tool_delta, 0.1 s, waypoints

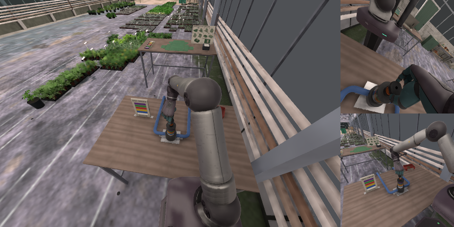R 5 569 444, 0 100 0, -33 0 -95, 20, tips 15 22 124, 14 70 125, 7 45 63, -10 43 56, -22 42 51. Base. Camera 777, 0 75 66, 100 0 0

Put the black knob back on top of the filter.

R500498503500500502484t502524494i504478493m500500500r500500500l501498501 B500500500
